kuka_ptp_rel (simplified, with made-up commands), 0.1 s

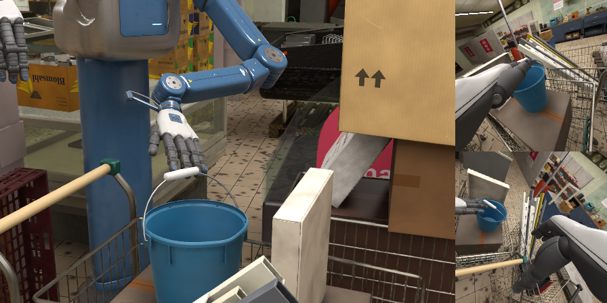R joints -11 146 -28 124 71 1 67, 581 -539 1360, 0 0 -100, 100 0 0, 136, tips 21 -15 175, 30 148 177, 6 149 178, -18 150 173, -40 147 146. L joints 51 12 -85 94 4 -63 91, 699 -225 1064, 18 -34 -92, -97 11 -23, 43, tips 79 -147 106, 38 -204 137, 6 -218 144, -25 -206 138, -56 -171 126. Torso joints 673. Camera 1947 -837 1569, -80 53 -30, 55 84 1

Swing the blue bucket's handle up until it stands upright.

R: PTP_REL {A1 0.01, A2 0.10, A3 -0.05, A4 0.02, A5 0.02, A6 0.09, A7 0.03}
L: PTP_REL {A1 0.78, A2 -0.16, A3 0.34, A4 -0.94, A5 1.05, A6 0.65, A7 -0.60}
L: GRIP(42.8)
